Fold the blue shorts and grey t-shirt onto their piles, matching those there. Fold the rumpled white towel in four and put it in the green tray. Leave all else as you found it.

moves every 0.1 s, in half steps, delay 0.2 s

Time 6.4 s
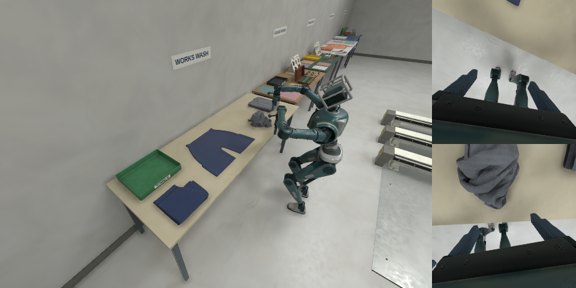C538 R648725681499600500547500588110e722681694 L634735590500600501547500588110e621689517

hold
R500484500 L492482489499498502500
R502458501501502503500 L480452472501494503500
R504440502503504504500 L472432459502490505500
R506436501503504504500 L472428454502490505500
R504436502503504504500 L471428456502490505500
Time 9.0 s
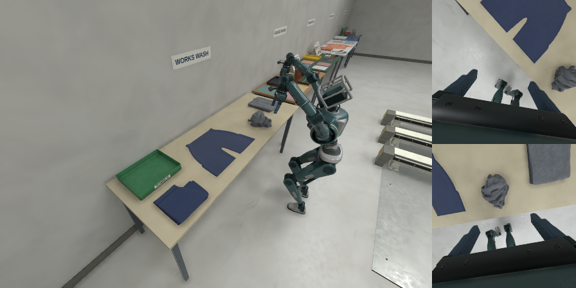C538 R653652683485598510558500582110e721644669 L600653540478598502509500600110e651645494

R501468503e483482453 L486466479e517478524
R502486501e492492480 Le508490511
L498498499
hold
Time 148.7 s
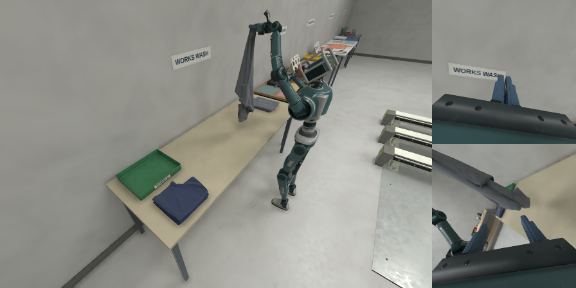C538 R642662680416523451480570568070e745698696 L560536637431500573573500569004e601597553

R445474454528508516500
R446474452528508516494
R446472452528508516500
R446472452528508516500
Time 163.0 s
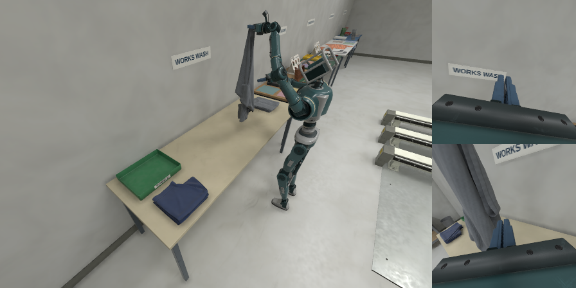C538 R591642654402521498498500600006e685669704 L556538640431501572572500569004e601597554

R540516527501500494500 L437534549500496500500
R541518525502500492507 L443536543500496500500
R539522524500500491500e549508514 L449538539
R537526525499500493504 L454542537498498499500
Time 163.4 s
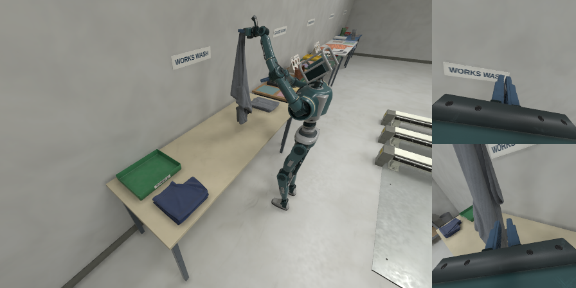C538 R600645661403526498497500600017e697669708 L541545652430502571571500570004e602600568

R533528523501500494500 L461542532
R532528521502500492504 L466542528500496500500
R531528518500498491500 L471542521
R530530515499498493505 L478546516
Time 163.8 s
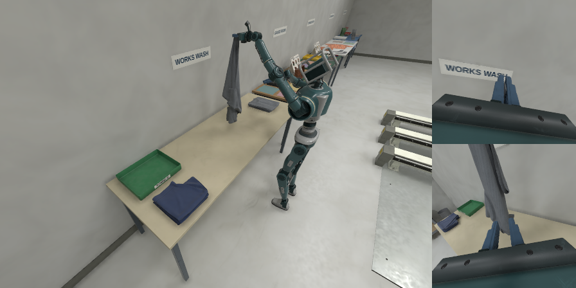C538 R608651667405532498498499600025e710670711 L530555660428503570570500572004e604605579

R527534514499500493500 L484548510498498499500
R525534513502500492504 L489550504
R525538513502498492500 L500552500494498495500
R523544512500496491505 L504560496491498491500
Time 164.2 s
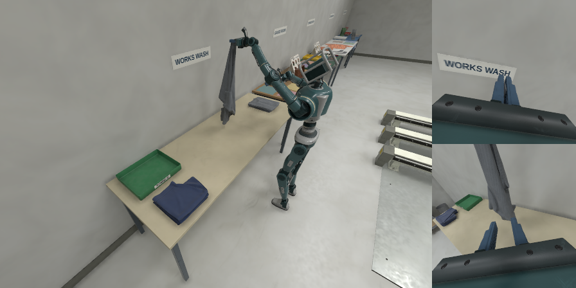C538 R614658670407537497497500600034e719671711 L527565663427503569569500573004e596610574

R522552509499496488500 L513564491488500487500
R522558509501496489504 L516568486488500487500
R521564508501496489500 L521570481488500487500
R519566507501496489505 L525574481488500487500
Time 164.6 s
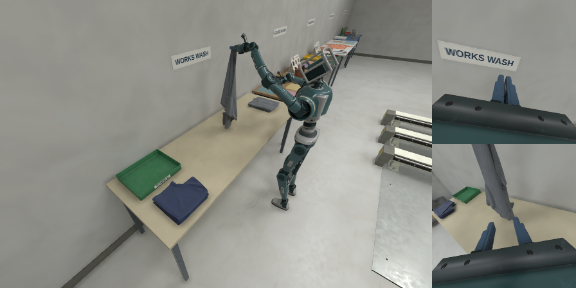C538 R618667672410543495494500600043e726672711 L528577662427513568568500573004e591613568

R518564505501496489500 L528572480487500487500
R515560501501496489503 L527568478487500487500
R513554500501496489500 L528564476488500487500
R511550496500496491500 L530562477488500487500
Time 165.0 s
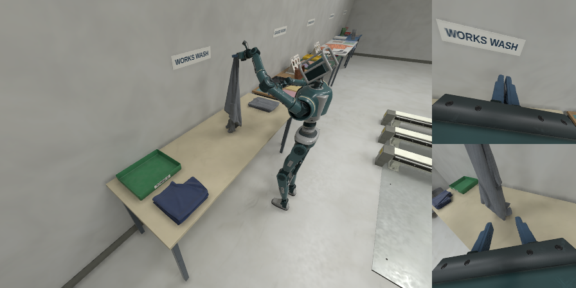C538 R623682673414551493491499600051e735674709 L534594657429526565568501573004e585617557

R509544496500496491500 L532558476488502487500
R507540495502496492503 L533556474490502488500
R505538494501498494500 L537556472490500488500
R504538493501498494500 L540556469490500488500
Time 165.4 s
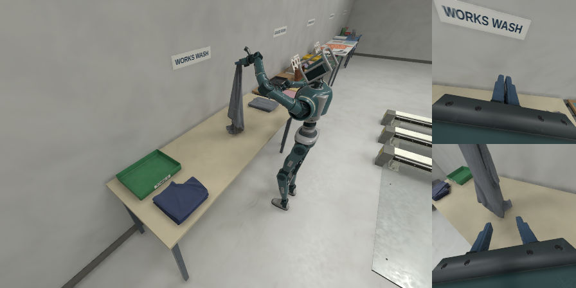C538 R624691672417555490488500599054e737675708 L540605652432536564569500573004e583619551

R504534493501496494500 L543552468490500488500
R504534493501496494504 L543550464489500490500
R503534490501498494500 L545546464489500490500
R503534490501498494500 L548544464490500488500
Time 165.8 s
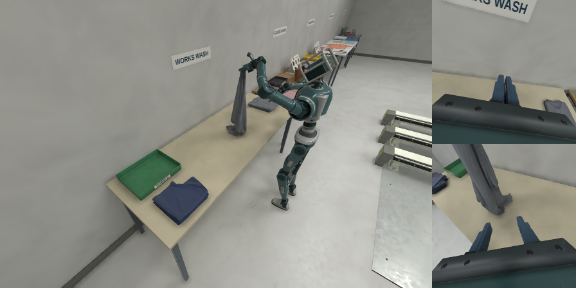C538 R625700671420560489486499599058e737678708 L550618645435546561568500573004e581622542

R504536488502496492500 L548540464490500488500
R504536488501496494500 L548538464490500488500
R504538488501498494500 L549536462488500489500
R504540488500498496500 L549532462488500487500
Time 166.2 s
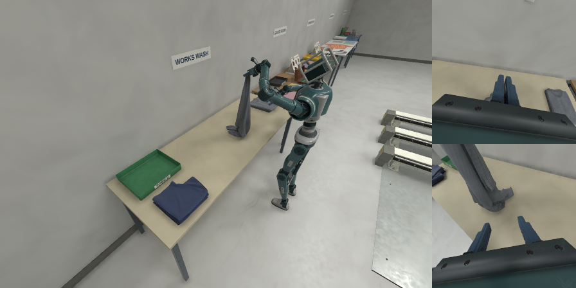C538 R626706669423563488484499599058e736680707 L559626638439554558568500573004e580623538

R503542486499496497500 L551530461488500487500
R504542484501496498500 L552528459488500487500
R505542482502498496500 L555524458488500487500e506492479
R503542481 L556522456488500487500e508490479
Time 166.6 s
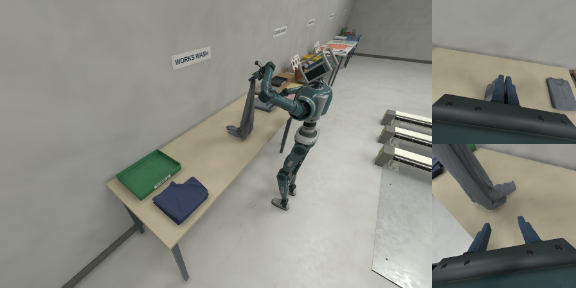C538 R626715666425565486481500598058e735683706 L569633629444563553569500573004e581624533

R501546480499498497500 L557522455488500487500
R503544481 L552518459488500487500
R502526487501498498500 L533510474
hold
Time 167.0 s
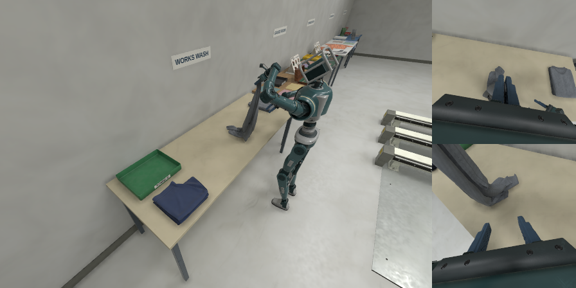C538 R627725662427567485480500598058e734689704 L582639619450573547568500573004e582622528

L501500498498500499500
L500500500
R500500500
hold
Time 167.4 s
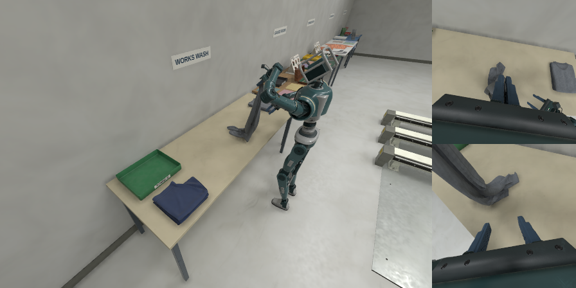C538 R627726661427567485480499598058e733690704 L584639618451574546568500573004e582622528

hold
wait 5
R488518487496496507500
R477536475495492513500
R473546469496490516500
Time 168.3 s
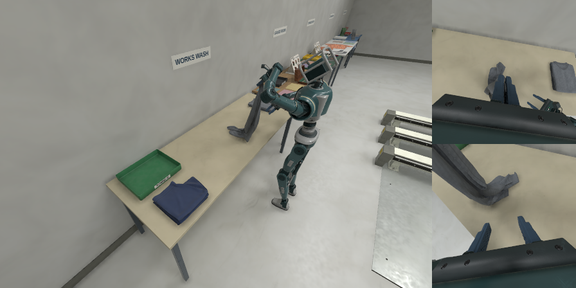C538 R627726661427567485480499598058e733690704 L584639618451574546568500573004e582622528

R474546471496490516500
R474544471494492517500
R475544469494492517500
R475544469495490515500
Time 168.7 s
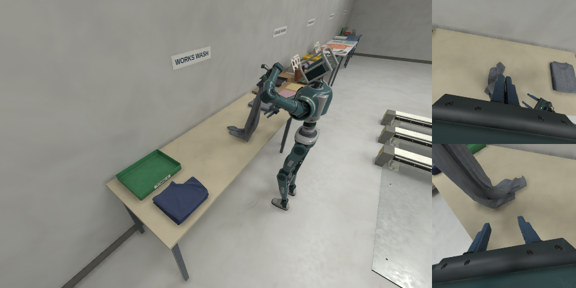C538 R622735655422559478473500596058e732697700 L584639618451574546568500573004e582622528

R476540472496490516500
R486526484
R496510494
hold
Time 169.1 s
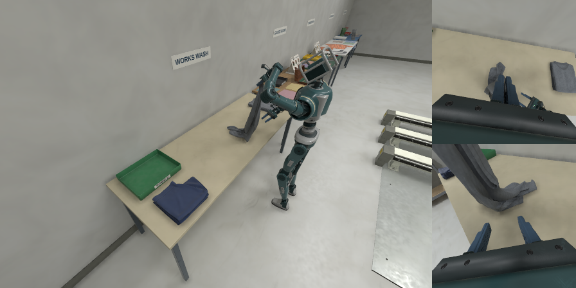C538 R616745649417547470466500594058e729705695 L584639618451574546568500573004e582622528

hold
hold
R481494493499500502500
R463488484497502505496
R455486482497502505500
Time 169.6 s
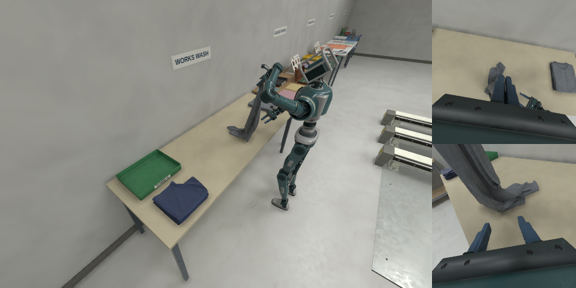C538 R615745649417547470466500594058e727706695 L584639618451574546568500573004e582622528

R456486480497502505493
R455484482499502506500
R455486482499502506497
R455486482498502504500
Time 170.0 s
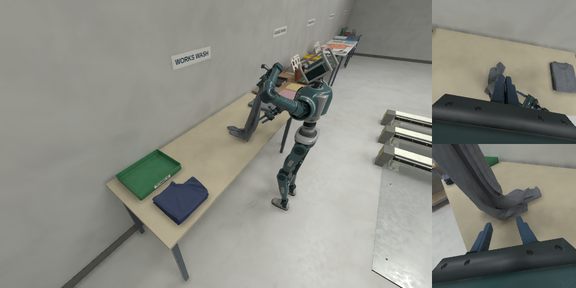C538 R607743645415543470467500594051e722710692 L584639618451574546568500573004e582622528

R456486480497502505497
R456486480497502505500
R460486482497502505500
R474490489
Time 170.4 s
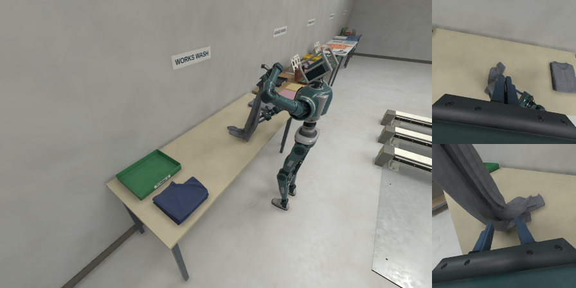C538 R597740641413540471468500595045e714713688 L584639618451574546568500573004e582622528

hold
hold
hold
R500500500
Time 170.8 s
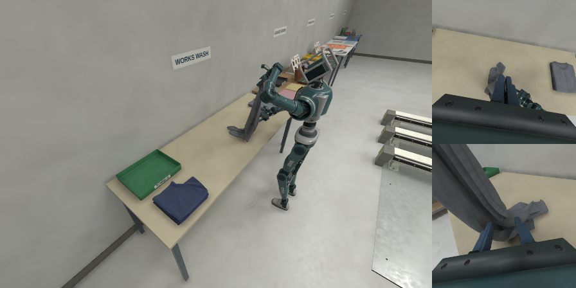C538 R592738639412537471469501595045e709715685 L584639618451574546568500573004e582622528

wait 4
R489504495
R479510492
R474512489
R475512492
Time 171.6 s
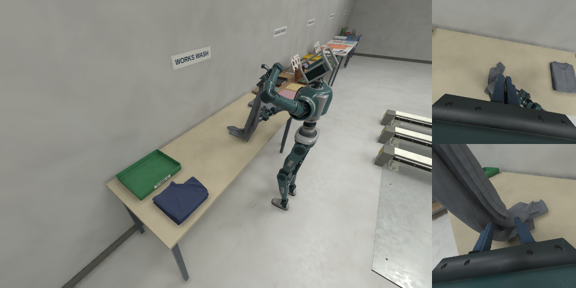C538 R590739638412537471469501595045e707716684 L584639618451574546568500573004e582622528

R475512492
R475512492
R475512492
R476512490
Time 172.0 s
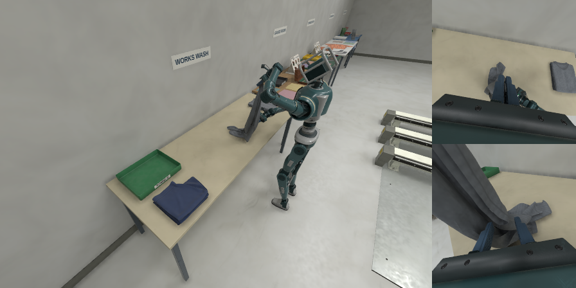C538 R586741636412537471469501595045e703716682 L584639618451574546568500573004e582622528

hold
R495502497
hold
hold
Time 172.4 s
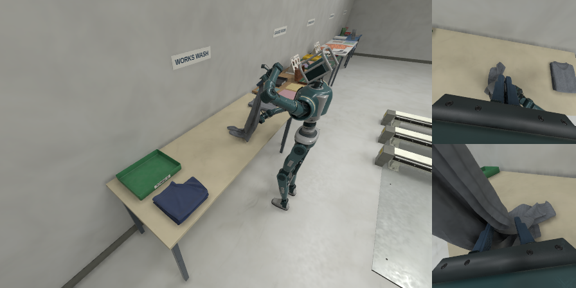C538 R581743634412537471469501595045e699717679 L584639618451574546568500573004e582622528

hold
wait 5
R502500501502500501460
R502500501502500501460
R500500500500500500460
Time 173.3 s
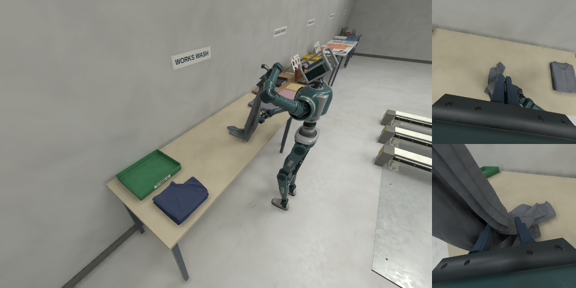C538 R581743635412537471469501595045e699717679 L584639618451574546568500573004e582622528

R500500500500500500490
R500500500500500500490
R500500500500500500490
R500500500500500500491
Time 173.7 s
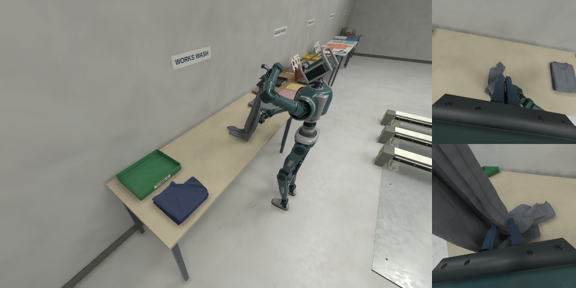C538 R581743635412537471469500595024e699717679 L584639618451574546568500573004e582622528

R500500500500500500493
R500500500500500500495
hold
hold
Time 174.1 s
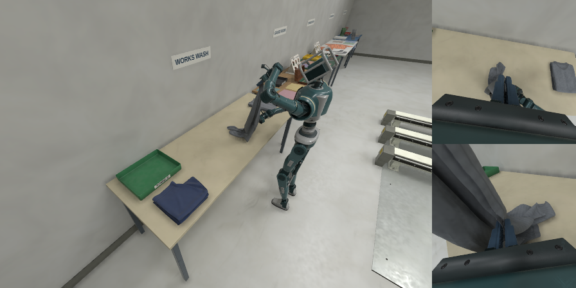C538 R581743635412537471469500595006e699717679 L584639618451574546568500573004e582622528

hold
hold
R500500500500500500490
hold
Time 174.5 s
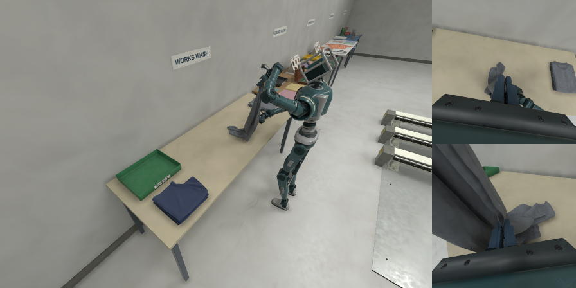C538 R581743635412537471469500595005e699717679 L584639618451574546568500573004e582622528

hold
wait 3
R513486518502504496500 L499498502
R527472536501506494500 L498496504
R534464544501508494500 L497494505502500501500
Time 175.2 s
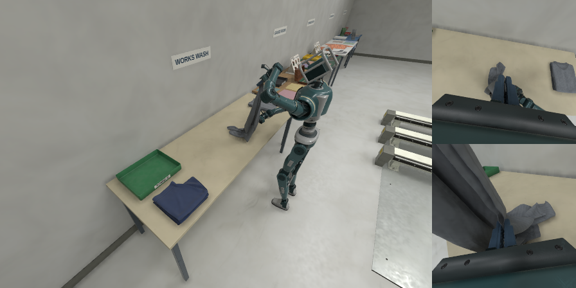C538 R582742636412538472470500595004e700717680 L583639618451574546568500573004e582622528

R532464543503508495500 L497494505
R531464540503506495500 L495494502502500501500
R529462540501506494500 L495494502501500503500
R529460540501508494500 L496494504
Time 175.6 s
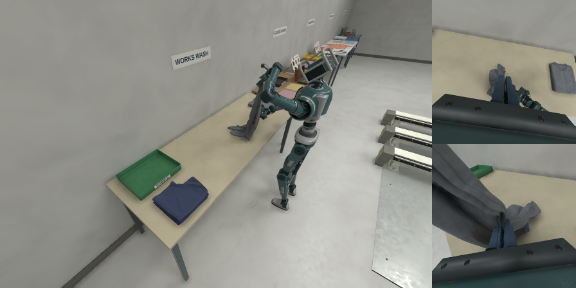C538 R588736644412542477475500597004e705714685 L583638619451574546568500573004e582622528

R530462538504508493500 L496494504502500501500
R528460537503506495500 L494492504504500502500
R528458539502504496500 L492492503504502502500
R528458537499504497500 L492492503503502504500
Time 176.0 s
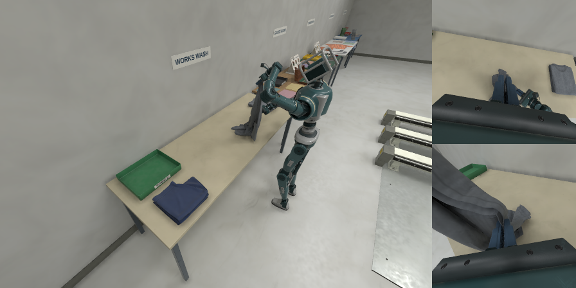C538 R595728652413547482480500598004e710709692 L582637620450572547568500573004e582622529

R528458537499506497500 L492492503503502504500
R527454536501506498500 L493492501501504503500
R528454534501506498500 L491492500502504501500
R528454534501504498500 L488492501504502502500
